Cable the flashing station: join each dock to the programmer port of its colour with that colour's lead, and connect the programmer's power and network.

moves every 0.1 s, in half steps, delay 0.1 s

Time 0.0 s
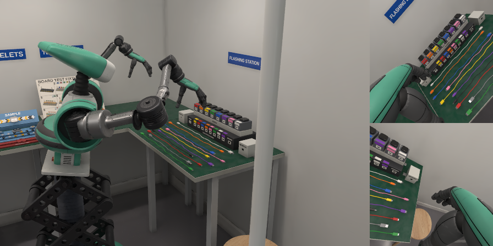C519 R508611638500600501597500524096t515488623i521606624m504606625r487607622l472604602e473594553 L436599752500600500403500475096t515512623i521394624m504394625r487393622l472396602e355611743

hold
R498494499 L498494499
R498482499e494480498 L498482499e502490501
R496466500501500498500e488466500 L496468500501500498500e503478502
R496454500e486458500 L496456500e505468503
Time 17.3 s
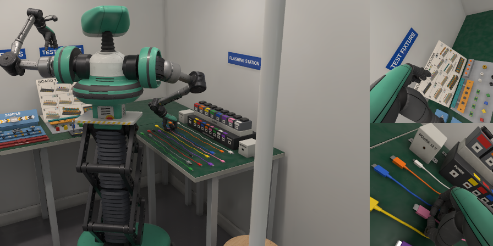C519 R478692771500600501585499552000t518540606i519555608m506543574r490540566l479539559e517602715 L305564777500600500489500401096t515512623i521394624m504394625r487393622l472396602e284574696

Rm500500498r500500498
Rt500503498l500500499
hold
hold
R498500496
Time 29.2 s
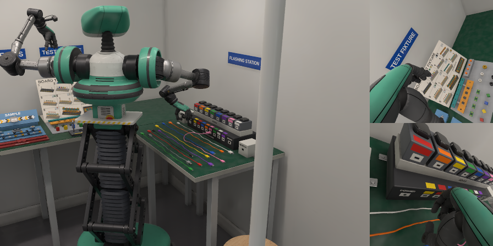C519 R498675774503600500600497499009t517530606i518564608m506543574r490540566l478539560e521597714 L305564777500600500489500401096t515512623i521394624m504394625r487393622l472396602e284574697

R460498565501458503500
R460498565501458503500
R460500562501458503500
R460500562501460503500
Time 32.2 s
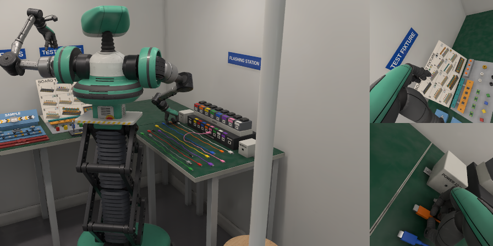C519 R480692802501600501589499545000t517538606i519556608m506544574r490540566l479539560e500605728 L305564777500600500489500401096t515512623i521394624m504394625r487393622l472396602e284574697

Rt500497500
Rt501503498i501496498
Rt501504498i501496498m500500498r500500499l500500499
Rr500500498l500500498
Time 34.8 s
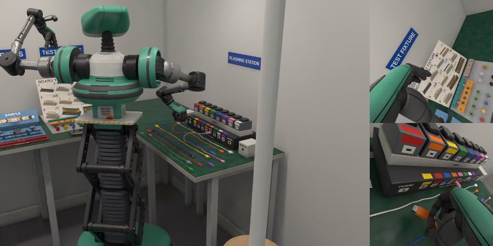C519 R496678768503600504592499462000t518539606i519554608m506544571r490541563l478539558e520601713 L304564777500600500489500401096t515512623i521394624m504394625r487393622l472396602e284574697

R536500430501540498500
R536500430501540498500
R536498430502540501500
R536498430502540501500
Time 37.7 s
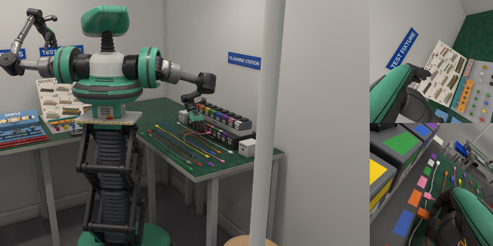C519 R524684743508600497545493411000t517539606i520554608m506544571r490541563l479539557e529600697 L304564777500600500489500401096t515512623i521394624m504394625r487393622l472396602e284574696

Rt501507496i500494496m500500499r500500499l500501499
R507500504
R510500507t502508496i502492496m500500499r500500499
R513500509
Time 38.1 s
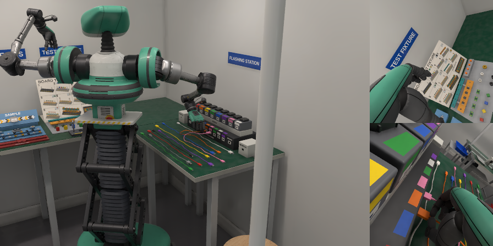C519 R524684743508600496545493411000t516539606i519554608m506544570r490541562l479540556e529600698 L304564777500600500489500401096t515512623i521394624m504394625r487393622l472396602e284574697

R517500511t502509495i501491495m500500499l500500499
R517500514t501510495i499490494m500500499r500500499
R516500515t502511494i500489493
hold
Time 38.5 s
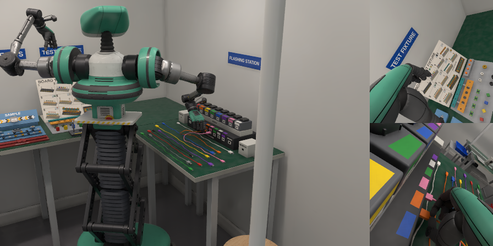C519 R526684744508600496545493411000t517540606i521555609m506544568r490541561l479540555e529600698 L304564777500600500489500401096t515512623i521394624m504394625r487393622l472396602e284574696

R511500509t502512493i500487492m500500499r499501499l500500499
R512498510501498498500
Rt502513492i500486491m500500499
Rt504513491i502485490r500500499
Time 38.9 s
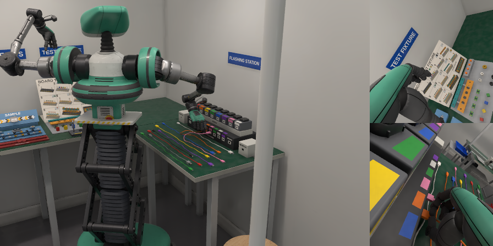C519 R526684744509600496545492411000t516541606i519555609m506544568r490542560l478540554e529600698 L304564777500600500489500401096t515512623i521394624m504394625r487393622l472396602e284574696

Rt504513491m500500499
Rt504508494i502490493m500500501r500500501l501500501
R507500507t503498498i500501497m500500505r500500503l501499502
Rt502490501i499508499r500500504l501498503
Rt502488502i499509500m500501504l500498503
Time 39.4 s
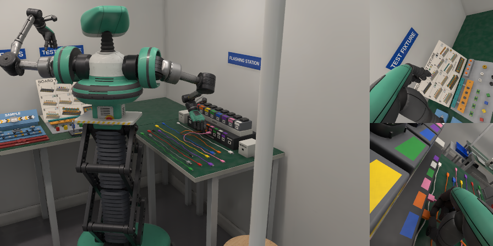C519 R526684744509600496545493411000t516539605i518557607m506544571r490541562l479539556e529600698 L304564777500600500489500401096t515512623i521394624m504394625r487393622l472396602e284574696

Rt502488503i499509500m500500502r500500502l500500502
Rt501495500i499507500m500500502r500500502
Rt500500499l500501501
Ri500501500r500499501l500500501
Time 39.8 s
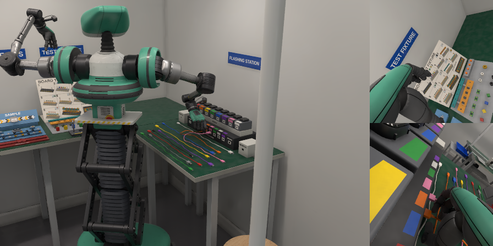C519 R527684745509600497545493411011t518529607i517567607m507544574r490541565l479539559e529600699 L305564777500600500489500401096t515512623i521394624m504394625r487393622l472396602e284574697

R498500496i500498501r500499501
R495498497
R495500497i500498500
R495498497
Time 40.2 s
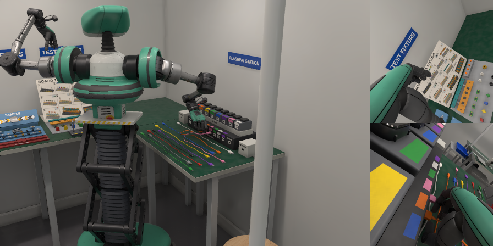C519 R526684745509600497545493411010t518530606i517565608m507544574r490540566l478539559e529600698 L304564777500600500489500401096t515512623i521394624m504394625r487393622l472396602e284574697

R495496497
R495490497
R490480493500496500500
R480472487499490502500
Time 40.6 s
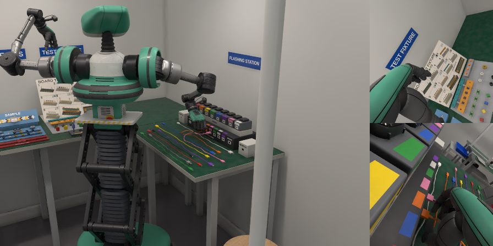C519 R525682744509600497546493412009t518530606i518565608m507544574r490540566l478539559e529599697 L305564777500600500489500401096t515512623i521394624m504394625r487393622l472396602e284574696

R464470486499480502500
R448474488499472502500
R437480495499466502500
R429488507499462502500
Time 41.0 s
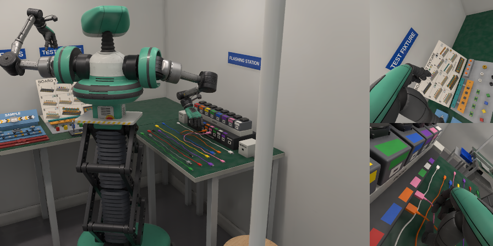C519 R517677742509600498559493419009t518530606i518565608m507544574r490540566l478539559e530598696 L305564777500600500489500401096t515512623i521394624m504394625r487393622l472396602e284574697

R424494515499458502500
R422498518498458503500
R422498518498460503500e476502544
R423498519499460502500e473492554
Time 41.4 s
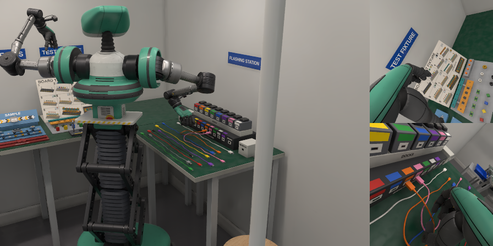C519 R502676745507600499579493439009t518530606i518565608m507544574r490540566l478539559e526600703 L304564777500600500489500401096t515512623i521394624m504394625r487393622l472396602e284574697

R422498521499458502500e471480560
R423498519499458502500e467480559
R423498519500460504500e465476558
R423498519500460504500e457476560
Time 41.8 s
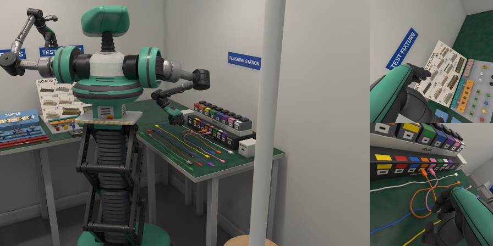C519 R486676749506600500593494465009t518530606i518565608m507544574r490540566l478539559e520596715 L304564777500600500489500401096t515512623i521394624m504394625r487393622l472396602e284574696

R423498519498460503500e451472561
R422496521499458502500e447470561
R423498519499458502500e449480550
R423500519499458502500e451492540
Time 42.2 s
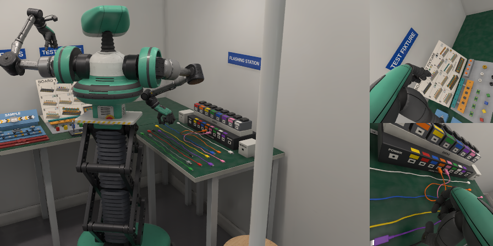C519 R470676753504600501600496493009t518530606i518565608m507544574r490540566l478539559e509591727 L305564777500600500489500401096t515512623i521394624m504394625r487393622l472396602e284574697

R426500519498460503500
R431504518498460503500
R446514513498460503500
R463524509501460503500
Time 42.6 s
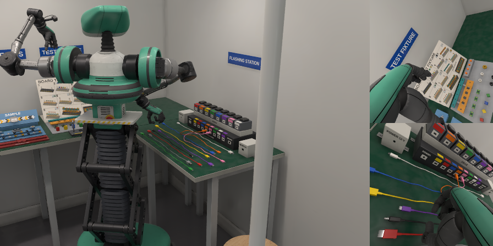C519 R455676757503600500598497522009t518530606i518565608m507544574r490540566l478539559e500591733 L304564777500600500489500401096t515512623i521394624m504394625r487393622l472396602e284574696

R481534507501462503500
R493538503501464503500
R500532500499472502500
R501522498499482502500e510512492
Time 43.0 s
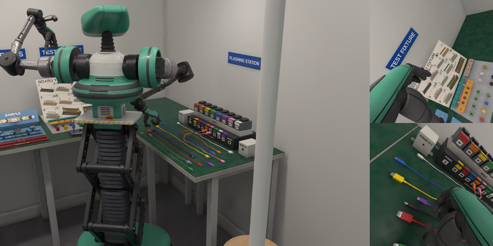C519 R451683759501600501588499547009t518530606i518565608m507544574r490540566l478539559e499592733 L304564777500600500489500401096t515512623i521394624m504394625r487393622l472396602e284574696

R500510500e510512492
R501504498
hold
hold
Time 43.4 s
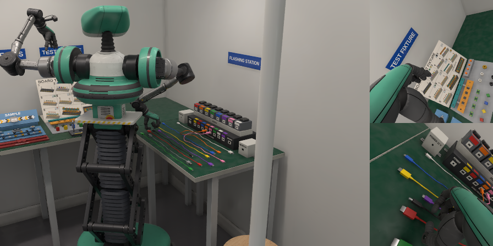C519 R452685758500600500586499551009t518530606i518565608m507544574r490540566l478539559e500594732 L304564777500600500489500401096t515512623i521394624m504394625r487393622l472396602e284574696

R494508506500504500500t500502500i500497500
R488520511499506502500t500501499i500498499
R484530514501508503500t500507497i501493497m500500498r500500498l501501499
R487532513502510501500t500501500i500499500m500500501r500500501l501500500
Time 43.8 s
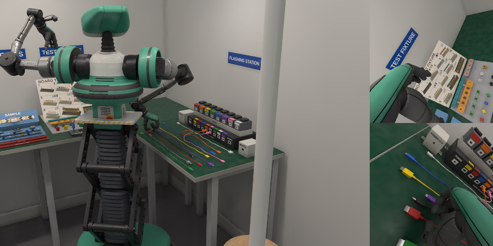C519 R449690760500600500588500547003t518534605i518560606m507544573r490540565l479539559e497596733 L304564777500600500489500401096t515512623i521394624m504394625r487393622l472396602e284574696

R491528506t501504499i501495499m500500499r500500499l500500499
R496518502t500498502i500501502m500500501r500500501l500500501
R500510500499500502500t500501500i500497500r500500499
Rt499498501i499502501r500500501
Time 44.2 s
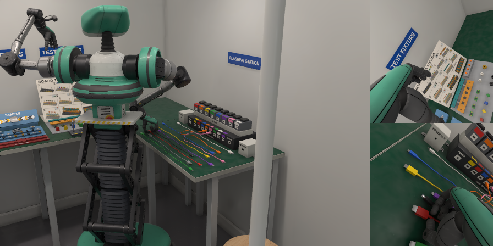C519 R449692761500600501589499545003t518534606i518560607m507544574r490540565l479539559e495599733 L304563777500600500489500401096t515512623i521394624m504394625r487393622l472396602e284574696

Ri500502502
hold
Rt500502501i500499502
Rt500504500i500496501
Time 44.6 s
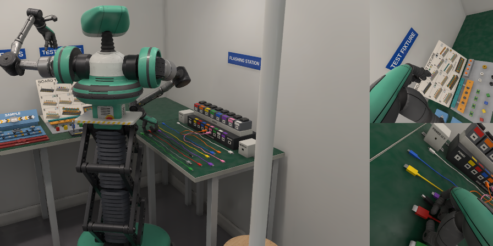C519 R449692761500600501589499545004t517533606i518561607m507544574r490540566l479539560e495599733 L304564777500600500489500401096t515512623i521394624m504394625r487393622l472396602e284574696

Rt500504500
Rt500503500i501495500
Ri501495500
hold
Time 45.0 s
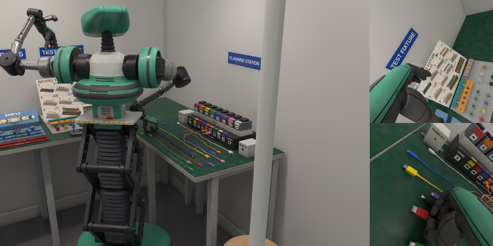C519 R449692761500600501589499545000t518537607i518558608m507544574r490540566l479539560e495599733 L305563777500600500489500401096t515512623i521394624m504394625r487393622l472396602e284574696

R497510498t500502500i501495500
Rt500502500i501495500
Rt500503500i501494500
Rt500501500i499500500
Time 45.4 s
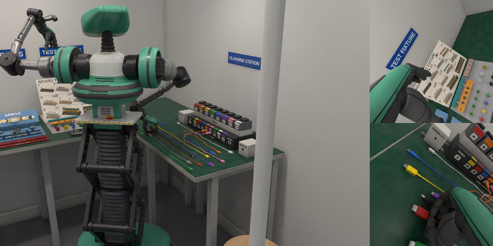C519 R449692761500600501589500545000t518539607i519553608m507544574r490540566l479539560e495599733 L304564777500600500489500401096t515512623i521394624m504394625r487393622l472396602e284574696

Rt501504497i501496497m500500499r500500499l500500499
Rt501505497i501495497m500500498r500500498l500500498
Rt501505497m500500497r500500497
Rt501506497i501494497l501500498
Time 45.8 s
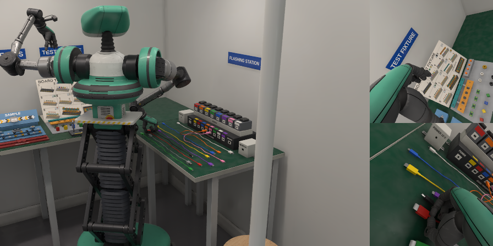C519 R449693761500600501589500545000t518539606i519554607m507544571r490540564l478539558e495599733 L304563777500600500489500401096t515512623i521394624m504394625r487393622l472396602e284574696

Ri501493497m500500498r500501498
Rt501507496l500501498
R500500500t501508496i502492496m500500498r500501498
R500494500
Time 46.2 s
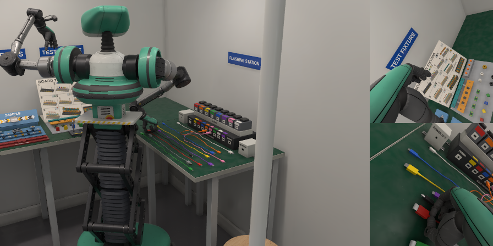C519 R449692761499600500589500545000t518539606i519553608m507544570r490541562l478540556e495599733 L304564777500600500489500401096t515512623i521394624m504394625r487393622l472396602e284574696

R499482502500504500500
R501470503500512500500t501510494i500491494l501500499
R501456498500520500500i499490494m500500498r500500498
R504450498501528498500t501511494m500500497r500500497l500501498
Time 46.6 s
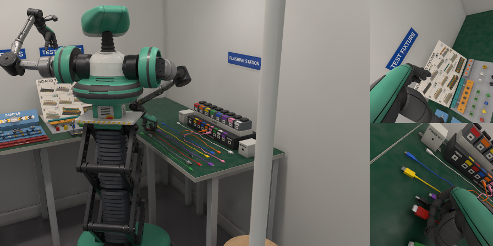C519 R449686761499600501593500536000t518539606i520553608m507544568r490541560l479540555e496597733 L304564777500600500489500401096t515512623i521394624m504394625r487393622l472396602e284574696

R508452498501534498500i502489493l500500498
R518460498501538498500t502512493i501488492m500500497r500501497l500501498
R534472496502540501500t502513492i501487492m500501498l500501498
R547484494502540501500i503487491
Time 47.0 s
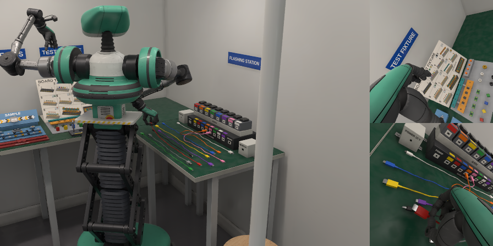C519 R452679760500600502599500514000t517540606i519553608m507544565r490542557l478541552e499595733 L304564777500600500489500401096t515512623i521394624m504394625r487393622l472396602e284574696

R555494493501540498500t502511493i502489493m500501499r499501499
R558498492501540498500m500500499l500500499e525484490
R559500493501540498500e528480490
R559498493503540499500t502512493m500500499
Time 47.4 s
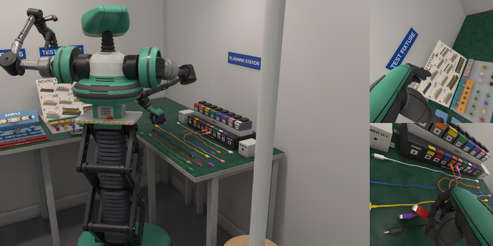C519 R465678759501600503598499482000t518540606i520553608m507545563r490543556l478542551e505593730 L304564777500600500489500401096t515512623i521394624m504394625r487393622l472396602e284574696

R558500492501540498500
R559498493501538498500
R559498493500538500500
R560498491502540501500
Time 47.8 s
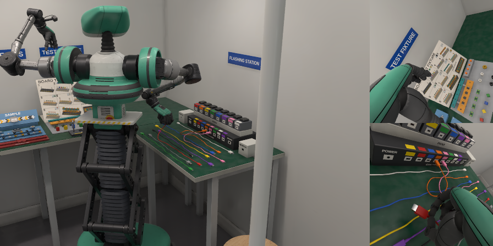C519 R476678757503600503591499459000t518540606i520553608m507545563r490543556l478542551e512593725 L304564777500600500489500401096t515512623i521394624m504394625r487393622l472396602e284574697

R560500491503540499500
R559500493501540498500
R558500492501540498500
R558500492501538498500
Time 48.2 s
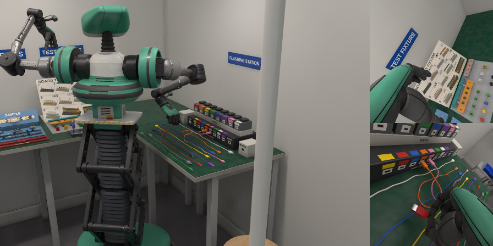C519 R489678755504600504573499432000t518540606i520553608m507545563r490543556l478542551e518592719 L304564777500600500489500401096t515512623i521394624m504394625r487393622l472396602e284574697

R559500493503538499500
R558500495503536499500
R557508501502530501500
R552516508500522500500
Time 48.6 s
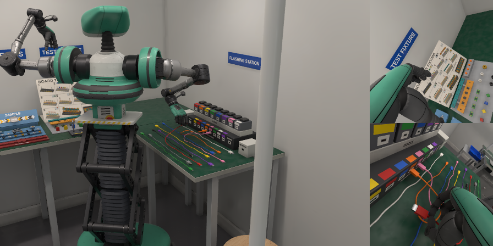C519 R500678755505600504557500418000t518540606i520553608m507545563r490543556l478542551e523592714 L305564777500600500489500401096t515512623i521394624m504394625r487393622l472396602e284574697

R546522513500514500500
R539524518t502513493i502487492
R527520517t501512493i501489492
R517516511t502512493
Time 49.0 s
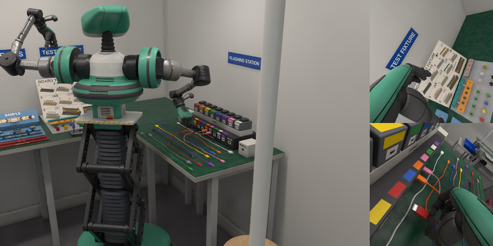C519 R508683758505600504552500415000t517540606i519553609m507545563r490543556l478542551e522593714 L305564777500600500489500401096t515512623i521394624m504394625r487393622l472396602e284574697

R508508505i502488492
hold
hold
hold
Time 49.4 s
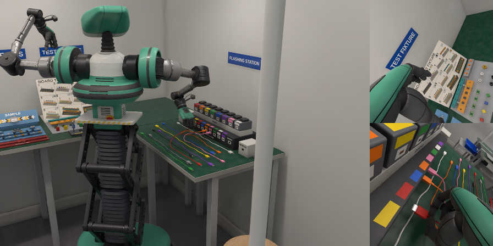C519 R509684758505600504552500415000t518540607i520553609m507545563r490543556l478542551e522594714 L304564777500600500489500401096t515512623i521394624m504394625r487393622l472396602e284574697

R506500502499504502500
R511500505498504506500
R515500507497504508500
R516500508496504507500
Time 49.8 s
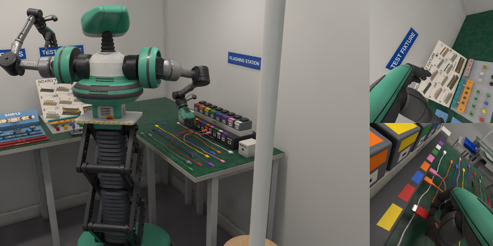C519 R511684759502600503550501414000t518540607i520553609m507545563r490543556l478542551e522594714 L304564777500600500489500401096t515512623i521394624m504394625r487393622l472396602e284574697

R513500509
R510500507
R508500505
R508498505t502514491i501486490
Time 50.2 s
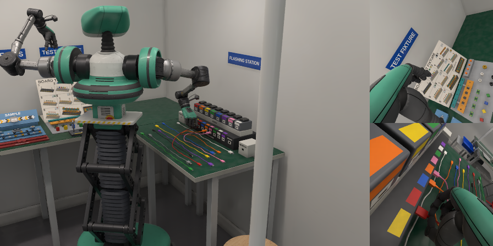C519 R513684760501600501549500413000t517540607i520553609m507545563r490543556l478542551e521594714 L304564777500600500489500401096t515512623i521394624m504394625r487393622l472396602e284574697

Rt503517489i502484488
Rt504519487i503482486
Rt504521485i504480484
Rt505523483i505478482
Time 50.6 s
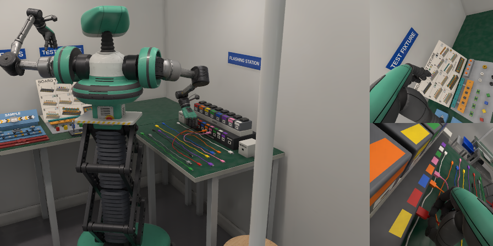C519 R513684760501600501549500413000t516540606i519553609m507545563r490543556l478542551e521594714 L304564777500600500489500401096t515512623i521394624m504394625r487393622l472396602e284574696

Rt505524482
R508500505
R512500508
R515500510
R517498514i506477481
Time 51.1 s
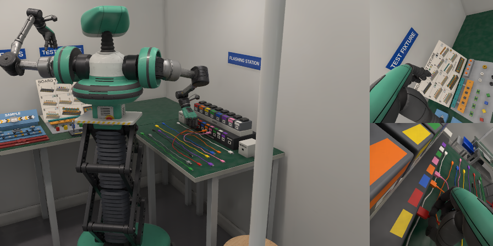C519 R513684761501600501549500413000t516541607i519554609m507545563r490543556l478542551e521594715 L304564777500600500489500401096t515512623i521394624m504394625r487393622l472396602e284574696

R517498514
R519498515
hold
hold
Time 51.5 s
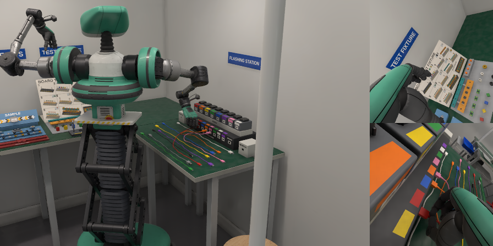C519 R514684761501600501549500413000t515541607i519554609m507545563r490543556l478542551e520594715 L304564777500600500489500401096t515512623i521394624m504394625r487393622l472396602e284574696

hold
hold
hold
Rt505516488i504483486m500500502r500499502l500499501
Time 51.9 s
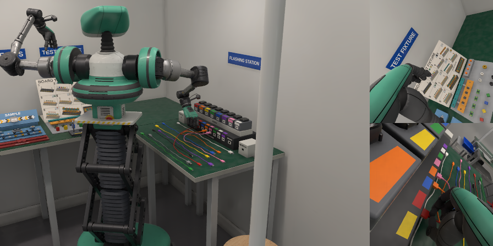C519 R514684762501600501549500413000t515541606i519554609m507545563r490543556l478542551e521594715 L304564777500600500489500401096t515512623i521394624m504394625r487393622l472396602e284574697

R510500507t503502497i501498495m500499504r500498504l501499503
Rt502491500i499509498m500497508r500499506l501497506
Rt502488502i499510499m499499509r500499504l501498507
Rt502487503i499510501
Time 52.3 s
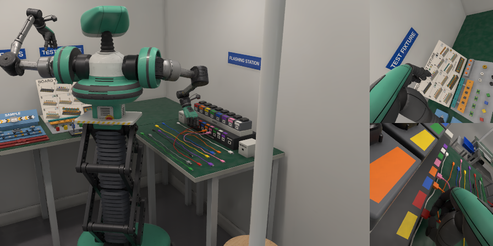C519 R515684762501600501549501413000t517537605i518558607m507543569r490541561l478539556e521594715 L304564777500600500489500401096t515512623i521394624m504394625r487393622l472396602e284574697

Rt501492500i499507500r500500502
Rt500499499i500501500m500500502
Rm500500501r500500502
R498500499t500502500i500497500r500500502
